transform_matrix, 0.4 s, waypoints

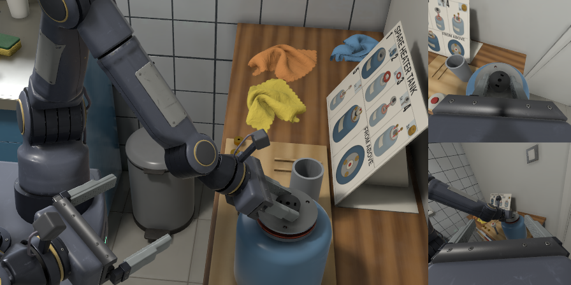R 299 -138 1173, 63 77 -14, 74 -64 -21, 110. L 524 79 986, 76 20 -62, 25 -97 0, 45. Base. Camera 448 -664 1773, -6 75 -66, 100 10 2
right matrix: 0.251 0.737 0.628 0.299 -0.031 -0.642 0.766 -0.138 0.967 -0.212 -0.138 1.173; gripper: 0.110
left matrix: 0.604 0.250 0.756 0.524 0.153 -0.968 0.198 0.079 0.782 -0.003 -0.624 0.986; gripper: 0.045
base: 0.000 0.000 0.000

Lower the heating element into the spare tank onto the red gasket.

right matrix: 0.250 0.737 0.628 0.299 -0.030 -0.642 0.766 -0.138 0.968 -0.211 -0.138 1.173
left matrix: 0.603 0.250 0.758 0.525 0.153 -0.968 0.198 0.080 0.783 -0.004 -0.622 0.978; gripper: 0.036
